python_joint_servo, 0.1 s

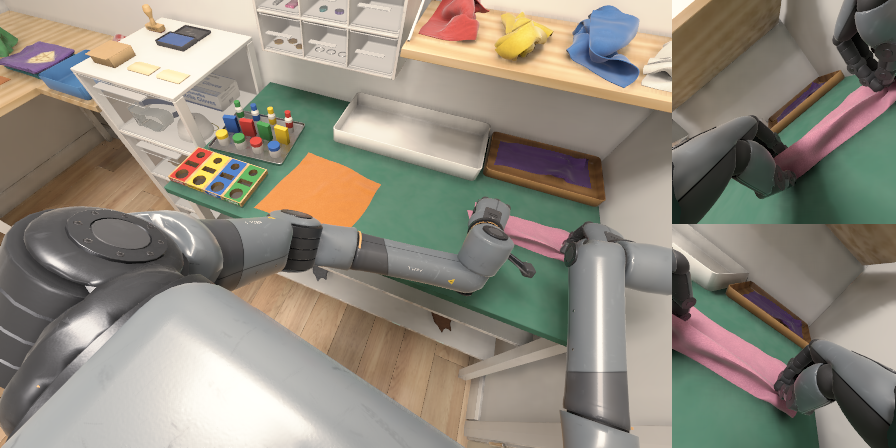R joints 15 14 -9 92 5 -59 16, 652 -253 33, 15 0 -99, 99 0 15, 0, tips 16 50 120, 24 54 124, 6 56 125, -13 49 121. L joints 41 11 -69 71 -20 -64 90, 638 -72 22, 39 1 -92, -92 -3 -39, 9, tips 17 -34 124, 24 -58 125, 6 -60 125, -14 -58 121. Torso joints 589. Base. Camera 111 37 611, 48 29 -83, 52 -85 0
right.servo_j([0.260, 0.242, -0.155, 1.598, 0.090, -1.030, 0.275])
right.gripper.move(0.000)
right.move_thumb(0.016, 0.050, 0.120)
right.move_index(0.024, 0.054, 0.124)
right.move_middle(0.006, 0.056, 0.125)
right.move_ring(-0.013, 0.049, 0.121)
left.servo_j([0.721, 0.195, -1.203, 1.242, -0.344, -1.119, 1.575])
left.gripper.move(0.009)
left.move_thumb(0.017, -0.034, 0.124)
left.move_index(0.024, -0.058, 0.125)
left.move_middle(0.006, -0.060, 0.125)
left.move_ring(-0.014, -0.058, 0.121)
torso.move(0.589)
base.move(0.000, 0.000, 0.000)

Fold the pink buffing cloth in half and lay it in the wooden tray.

right.move_thumb(0.022, 0.073, 0.106)
right.move_index(0.022, 0.035, 0.115)
right.move_middle(0.006, 0.044, 0.119)
left.servo_j([0.721, 0.194, -1.203, 1.236, -0.345, -1.115, 1.577])
left.gripper.move(0.000)
left.move_thumb(0.017, -0.039, 0.124)
left.move_index(0.023, -0.051, 0.125)
left.move_middle(0.006, -0.054, 0.125)
left.move_ring(-0.014, -0.053, 0.121)
base.move(0.000, 0.000, 0.001)
